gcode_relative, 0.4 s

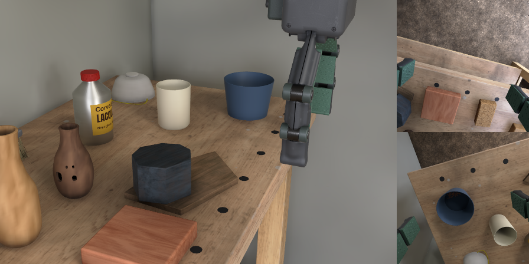R 651 -104 290, 0 0 -100, 0 100 0, 138. L 474 479 243, 0 0 -100, 0 100 0, 138. Camera 393 1005 475, 34 -85 -40, -93 -38 1

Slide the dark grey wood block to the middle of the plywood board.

T1 G91 G1 X0.4 Y0.3 Z-0.3
T2 G91 G1 X15.3 Y-9.8 Z-4.3 A0.0 B0.0 C2.5 S138.0
